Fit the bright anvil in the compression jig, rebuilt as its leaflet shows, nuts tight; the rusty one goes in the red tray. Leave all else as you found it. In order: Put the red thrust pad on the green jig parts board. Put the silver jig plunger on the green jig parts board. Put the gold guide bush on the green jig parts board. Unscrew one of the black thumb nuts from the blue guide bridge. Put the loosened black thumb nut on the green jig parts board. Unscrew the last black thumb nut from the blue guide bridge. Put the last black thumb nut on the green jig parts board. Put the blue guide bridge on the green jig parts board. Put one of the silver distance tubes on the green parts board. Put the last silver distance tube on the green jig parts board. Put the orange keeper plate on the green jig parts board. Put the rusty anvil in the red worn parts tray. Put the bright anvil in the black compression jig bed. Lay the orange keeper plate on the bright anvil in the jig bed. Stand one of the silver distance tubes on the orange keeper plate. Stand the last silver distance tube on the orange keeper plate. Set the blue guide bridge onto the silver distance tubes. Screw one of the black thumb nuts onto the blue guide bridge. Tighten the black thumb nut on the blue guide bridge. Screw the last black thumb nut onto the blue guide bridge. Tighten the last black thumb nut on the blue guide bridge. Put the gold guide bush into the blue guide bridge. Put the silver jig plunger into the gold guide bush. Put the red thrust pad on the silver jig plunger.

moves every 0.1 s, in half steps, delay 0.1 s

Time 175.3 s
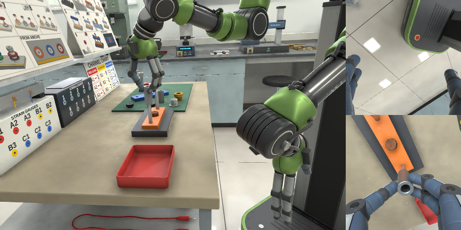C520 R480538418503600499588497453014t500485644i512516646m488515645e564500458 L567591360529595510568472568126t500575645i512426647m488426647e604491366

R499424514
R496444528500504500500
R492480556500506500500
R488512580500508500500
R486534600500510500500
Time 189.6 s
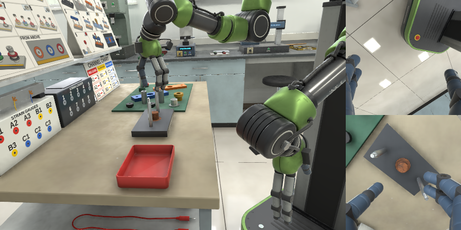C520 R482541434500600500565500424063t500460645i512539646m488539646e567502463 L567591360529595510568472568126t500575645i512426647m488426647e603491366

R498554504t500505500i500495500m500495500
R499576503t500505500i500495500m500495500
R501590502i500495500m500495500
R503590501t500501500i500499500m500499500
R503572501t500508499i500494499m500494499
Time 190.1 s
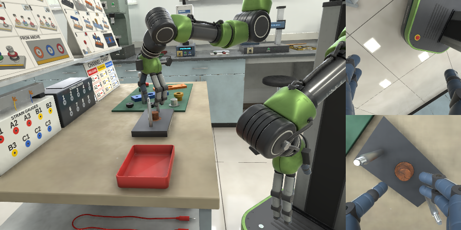C520 R481556434500600500565500424048t500467645i512532646m488532646e568502464 L567591360529595510568472568126t500575645i512426647m488426647e603491366

R503548501t500503500i500498500m500498500
R503524501t500510498i500492499m500492499
Rt500498501i500501501m500501501
hold
hold
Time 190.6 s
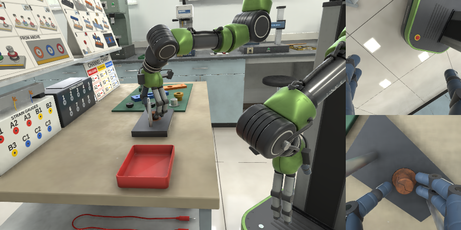C520 R482565434500600500565500424038t500472645i512528646m488528646e568502464 L567591360529595510568472568126t500575645i512426647m488426647e603491366

hold
R500500500t500504500i500495500m500495500
R499502498t500512500i500487500m500487500
Rt500512500
R502500499
Rt500504499i500496499m500497499
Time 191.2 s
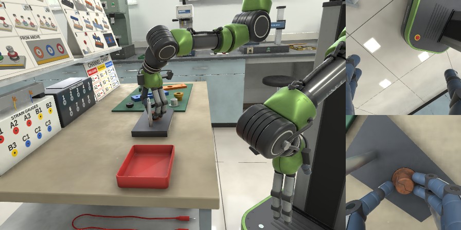C520 R481565434500600500565500424025t500479646i512521647m488520647e568502464 L567591360529595510568472568126t500575645i512426647m488426647e603491366

Rt500507496i500493497m500495497
R503496501498500497500t500512494i500490495m500491496
R503488501495500496500t500509496i500492497m500494498
R501472502t500509497i500491497m500494498
R501454502
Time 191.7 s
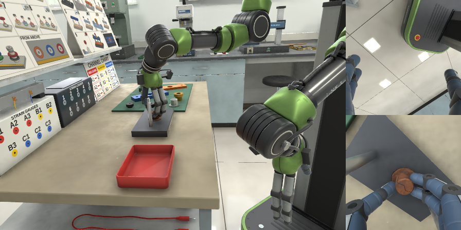C520 R481564434501600498565498424019t500482644i512519646m488517646e568502464 L567591360529595510568472568126t500575645i512426647m488426647e603491366

R501432502m500493498
R503416501t500510497i500489497m500492498
R502406496t500512496i500488496m500491497
R503406489500498500500t500514496i500487496m500490497
R502412468500490500500t500514495
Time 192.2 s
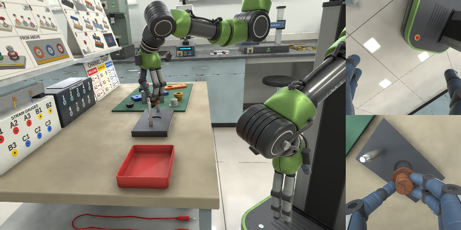C520 R481548434501600498565497424018t500482644i512518646m488517646e568502464 L567591360529595510568472568126t500575645i512426647m488426647e604491366

R502424442500480500500
R502448412500468500500t500513495
R502472393500462500500
R502494381500458500500
R503508379498458501500
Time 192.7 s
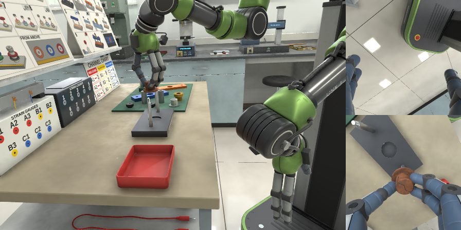C520 R481536417502600498579497439018t500482644i512519647m488517646e563500458 L567591360529595510568472568126t500575645i512426647m488426647e603491366

R503522379498458501500
R502532381498458501500
R503542386500460500500
R502552389500462500500
R503556390498462501500
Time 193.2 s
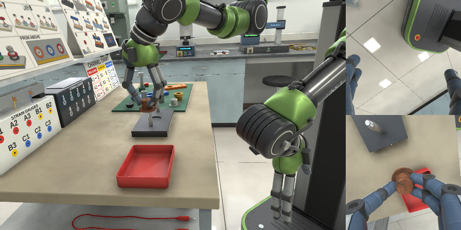C520 R481543390503600499594497467018t500482644i512519647m488517646e559495446 L567591360529595510568472568126t500575645i512426647m488426647e604491367

R502558393498462501500
R502556400498464501500
R501552413498470501500
R500544439497478499500
R502534466
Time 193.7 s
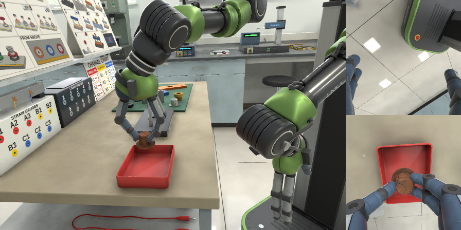C520 R481556367503600500600497494018t500482644i512519647m488517646e554486433 L567591360529595510568472568126t500575645i512426647m488426647e604491367

R502520487498494501500
hold
R501498502
hold
hold
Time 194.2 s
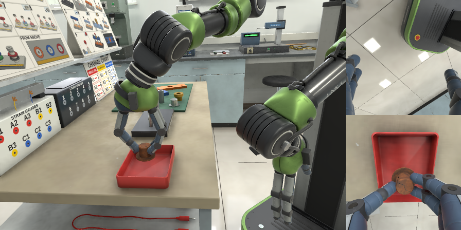C520 R481559364503600500600497498018t500482644i512519647m488517646e552483429 L567591360529595510568472568126t500575645i512426647m488426647e604491367

R501506502
R501518502
R501532502501500497500
R501540502
R501536502
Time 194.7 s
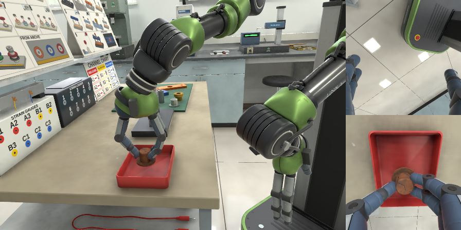C520 R481564364504600500600496498018t500482644i512519647m488517646e551482428 L567591360529595510568472568126t500575645i512426647m488426647e604491367

R503524501
R503510501
hold
hold
hold
hold
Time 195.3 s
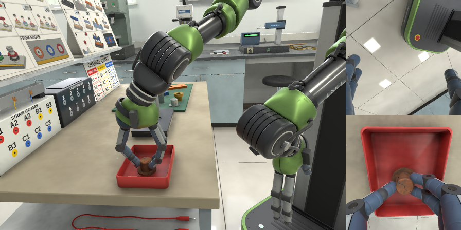C520 R481568364504600500600496498018t500482644i512519647m488517646e548478425 L567591360529595510568472568126t500575645i512426647m488426647e604491367

hold
R503496505i500486494
R501496506
hold
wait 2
R503496501t500510497i500490497m500492498
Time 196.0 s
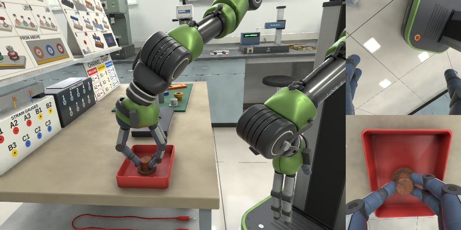C520 R481568365504600500600496498018t500482644i512518646m488516646e548478425 L567591360529595510568472568126t500575645i512426647m488426647e604491367

R503494501t500503499i500496499m500497499
R503492501t500499500i500501500m500501500
R502490503t500498500i500502500m500502500
R502480503t500497500i500503500m500503500
R503468505t500496500i500504500m500504500
R505446520500502500500t500490500i500509500m500511500
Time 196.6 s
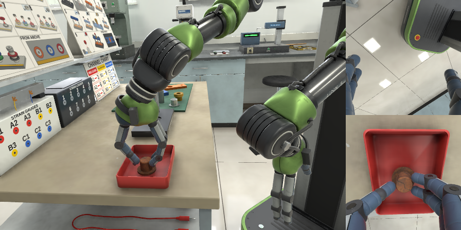C520 R481566364504600500600496498024t500479645i512521647m488519646e549479426 L567591360529595510568472568126t500575645i512426647m488426647e604491367

R507432542
R512428573500504500500
R517432597502506499500
R520438612502506499500
R520440617502506499500
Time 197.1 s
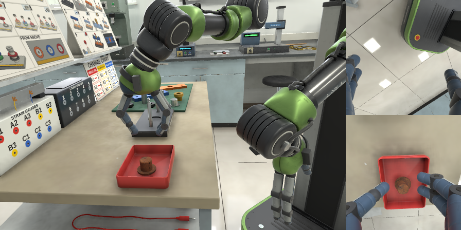C520 R483552378504600500600496495043t500469645i512530647m488530647e557491439 L567591360529595510568472568126t500575645i512426647m488426647e604491366

R521444618502506499500
R521450618502506499500
R521458623503508501500
R521468626503508501500
R520480628501508502500
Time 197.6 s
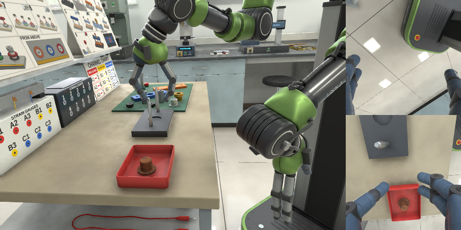C520 R487541404503600500599497490043t500469645i512530647m488530647e567501456 L567591360529595510568472568126t500575645i512426647m488426647e604491366

R521490630500506500500
R521496630501506502500
R522498627501508502500
R522500627501508502500
R522500627501508502500
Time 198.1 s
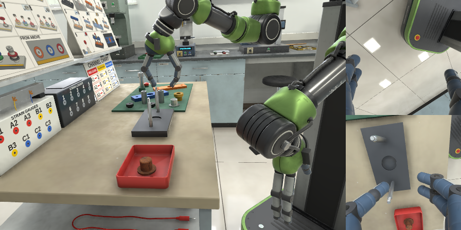C520 R492539433502600499599498484043t500469645i512530647m488530647e580505470 L567591360529595510568472568126t500575645i512426647m488426647e603491366

R523500629501506502500
R522500627501506502500
R522502627501508502500
R521510623501508502500
R518536606502506503500
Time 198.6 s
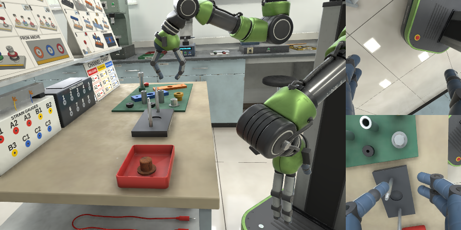C520 R496539462501600499598499479043t500469645i512530647m488530647e593506477 L567591360529595510568472568126t500575645i512426647m488426647e603491366

R516564584503504501500
R510588550503504501500
R506594525
R504578507
R503554501
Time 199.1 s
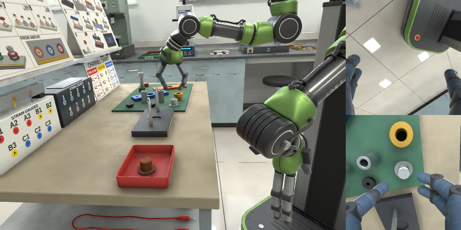C520 R498556476501600500597499476043t500469645i512530647m488530647e601506477 L567591360529595510568472568126t500575645i512426647m488426647e603491366

R502526499
hold
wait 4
R502500499
R503500498
hold
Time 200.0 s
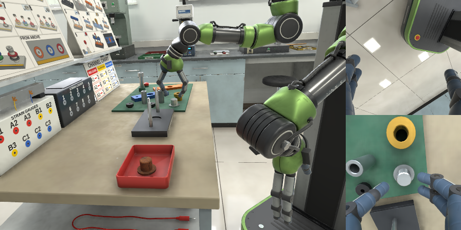C520 R498561476500600500597500476043t500469645i512530647m488530647e602505477 L567591360529595510568472568126t500575645i512426647m488426647e603491366

hold
hold
R500506500
R501514502
R501522502
R501524502
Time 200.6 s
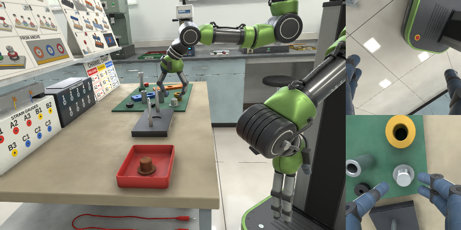C520 R498562476500600500597500476043t500469645i512530647m488530647e602505477 L567591360529595510568472568126t500575645i512426647m488426647e603491366

R500522500
R500518500
hold
hold
hold
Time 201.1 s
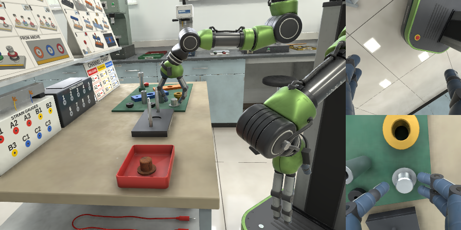C520 R498567476500600500597500476043t500469645i512530647m488530647e601506477 L567591360529595510568472568126t500575645i512426647m488426647e603491366

R503500501t500503501i500496500m500496500
R503504501t500511501i500488500m500488500
Rt500511500i500488500m500488500
Rt500512500i500488500m500488500
R503498501t500505499i500496499m500497499
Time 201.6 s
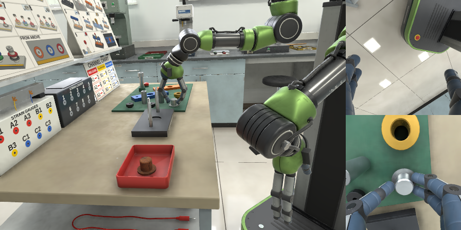C520 R498568476500600500597500476024t500479646i512520647m488520647e601506477 L567591360529595510568472568126t500575645i512426647m488426647e603491366

Rt500508497i500493498m500495498
R503494501499498498500t500513494i500490496m500491496
R500488500497498495500m500490496
R500472500t500514495i500487495m500488496
R500456496
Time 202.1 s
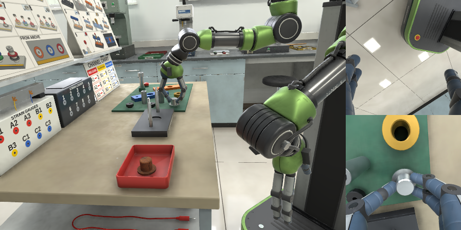C520 R498567476502600499597498476019t500482645i512519647m488518646e601506477 L567591360529595510568472568126t500575645i512426647m488426647e603491366

R496432486
R491412470t500514494i500487495m500488496
R480404449
R473406430502500499500
R466416410t500514495
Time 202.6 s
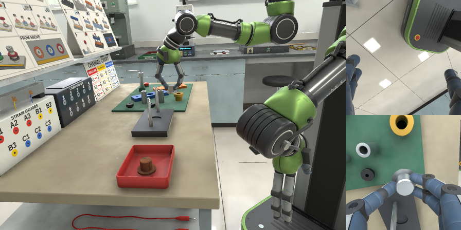C520 R496550470502600499597498476018t500482644i512518646m488518646e598506477 L567591360529595510568472568126t500575645i512426647m488426647e603491366

R463424401
R459440391
R457454388
R458474390
R462492399
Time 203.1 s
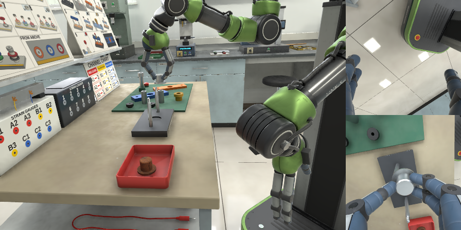C520 R486536447503600500597497476018t500482645i512518646m488518646e581505473 L567591360529595510568472568126t500575645i512426647m488426647e603491366

R474510427
R486518457
R496514482
hold
hold
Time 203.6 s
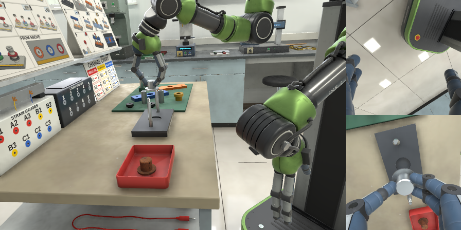C520 R481539434503600500597497476018t500482645i512518646m488518646e572504467 L567591360529595510568472568126t500575645i512426647m488426647e604491366

hold
hold
R503510501
R503524501
R504550502499500498500
R501572502
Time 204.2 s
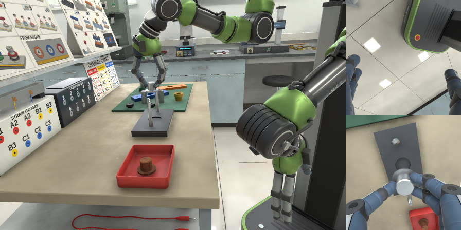C520 R481541434503600500597497476018t500482645i512518646m488518646e573504467 L567591360529595510568472568126t500575645i512426647m488426647e603491366

R503588501501500497500
R503588501
R503570501
R503546501
R503522501
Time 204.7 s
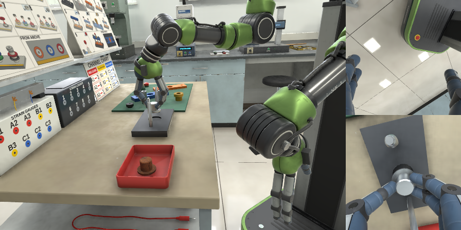C520 R481559434505600500597495476018t500482645i512518646m488518646e574504468 L567591360529595510568472568126t500575645i512426647m488426647e603491366

hold
hold
hold
R502504499
R501510497
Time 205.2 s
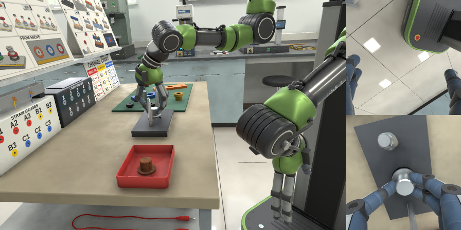C520 R481562434504600500597496476018t500482645i512518646m488518646e574504468 L567591360529595510568472568126t500575645i512426647m488426647e603491366

R500516500
R500516500
hold
hold
R503498501
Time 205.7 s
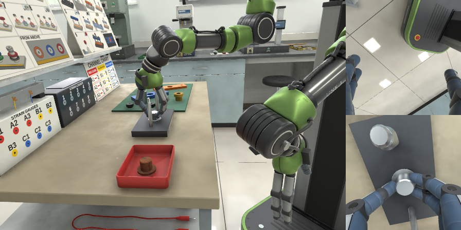C520 R481565434505600500597496476018t500482645i512518646m488518646e574504468 L567591360529595510568472568126t500575645i512426647m488426647e603491366

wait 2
Rt500507498i500493498m500494498
R502494499t500499500i500499500m500499500
R502492499t500499500i500502500m500502500
R502490499t500498500i500503500m500503500
R503482501t500497500i500504500m500504500
R503468501t500492500i500508500m500508500
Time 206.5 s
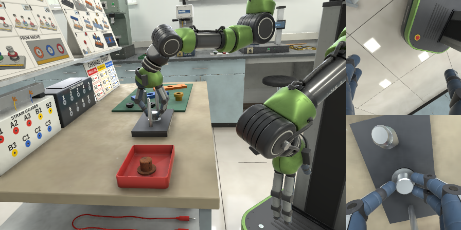C520 R481564434504600500597496476024t500479645i512521647m488520646e574504468 L567591360529595510568472568126t500575645i512426647m488426647e603491366

R503446505t500484500i500515500m500515500
R504426514501504502500t500482500i500518500m500518500
R506422541501510502500
R510432569500518500500t500493500
R513458598502526499500
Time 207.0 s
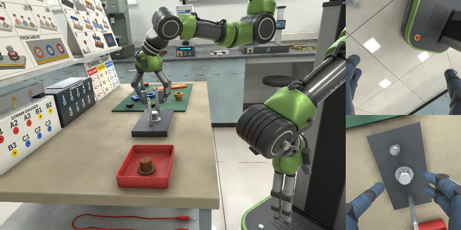C520 R482551438503600500596497473062t500460645i512539647m488539647e575504469 L567591360529595510568472568126t500575645i512426647m488426647e603491366

R514480615502532499500
R516498626502534499500t500499500m500501500
R516506629503534501500
R516512626503534501500
R515516624503534501500
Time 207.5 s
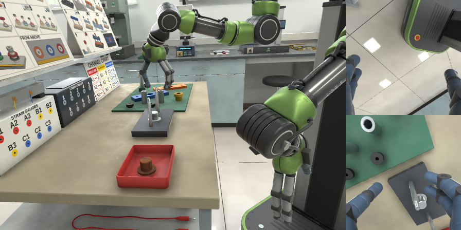C520 R485548465504600499587496450065t500458645i512541647m488541646e581505474 L567591360529595510568472568126t500575645i512426647m488426647e603491366

R516518626503532501500
R516520626504532502500
R516520626504534502500
R516522626502534503500
R516522626501534502500
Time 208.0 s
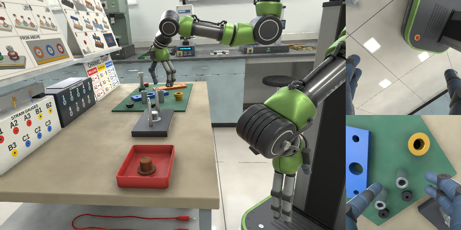C520 R488553493503600499571498429065t500458645i512541647m488541646e585506477 L567591360529595510568472568126t500575645i512426647m488426647e603491366

R515522624501534502500
R515520624503534501500
R515520624504532502500
R516520626504532502500
R515522624504534502500
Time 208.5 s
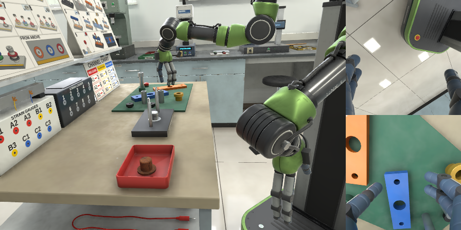C520 R491558521501600499550498413065t500458645i512541647m488541646e582506479 L567591360529595510568472568126t500575645i512426647m488426647e603491366

R514520618501532502500
R513520605501528502500
R511522575501520502500
R507522545503512501500
R504514518
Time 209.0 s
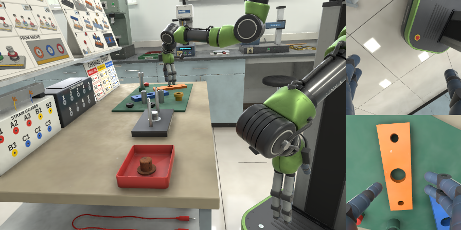C520 R493564544500600499530499405065t500458645i512541647m488541646e575504486 L567591360529595510568472568126t500575645i512426647m488426647e603491366

R503504505
hold
hold
hold
R500508500
R502518499
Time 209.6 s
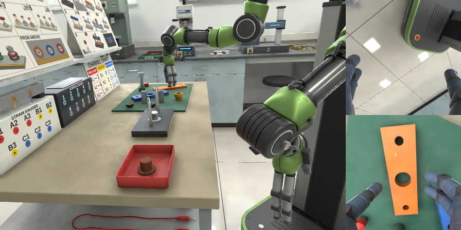C520 R494565546500600500529500404065t500458645i512541647m488541646e574504487 L567591360529595510568472568126t500575645i512426647m488426647e603491366

R503524501
R503522501
R503514501
hold
hold
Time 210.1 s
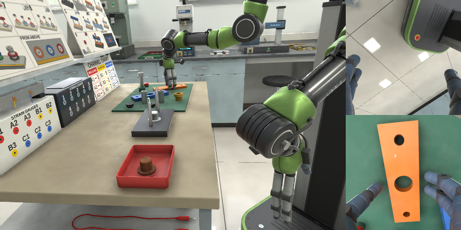C520 R493570546500600500529500404065t500458645i512541647m488541646e573504487 L567591360529595510568472568126t500575645i512426647m488426647e603491366

hold
R502500499t500504500i500496500m500496500
R502502499t500512500i500488500m500488500
Rt500512500m500488500
Rt500512500i500488500m500488500
Rt500504499i500496499m500497499
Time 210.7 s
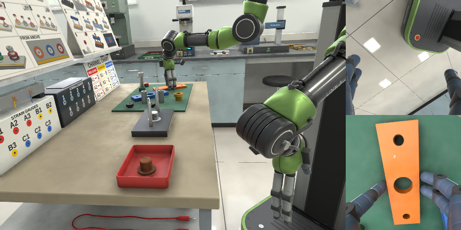C520 R493570546500600500529500404048t500467645i512533647m488532647e573504487 L567591360529595510568472568126t500575645i512426647m488426647e603491366

Rt500512497i500491498m500492498
R503496501t500520494i500486496m500486496
R503488498497500499500t500521493i500484496m500484496
R503472493t500522493i500482495m500482495
R502458480498494501500
R504450449500486500500
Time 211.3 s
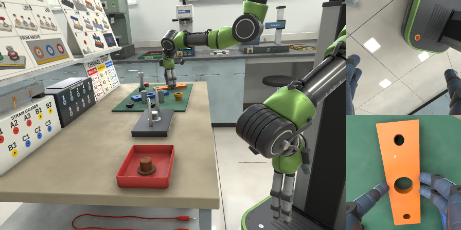C520 R494569546501600499529499404044t500470645i512531647m488531646e573504487 L567591360529595510568472568126t500575645i512426647m488426647e603491366

R503448416500476500500
R502450393500468500500
R502454381498464501500
R503456379498464501500
R502456377498464501500
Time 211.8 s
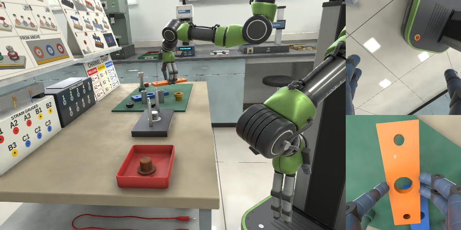C520 R494558528500600499546499411044t500470645i512531647m488531646e582506480 L567591360529595510568472568126t500575645i512426647m488426647e603491366

R500456378498464501500
R502458377498464501500
R502458377498464501500
R502458377498464501500
R502456377498464501500
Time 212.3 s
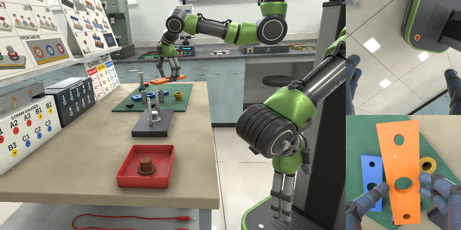C520 R493549500500600499569499428044t500470645i512531647m488531646e590506477 L567591360529595510568472568126t500575645i512426647m488426647e603491366

R502456377498464501500
R502456377498462501500
R502460377499462498500
R501464375499462498500
R500470373499462498500
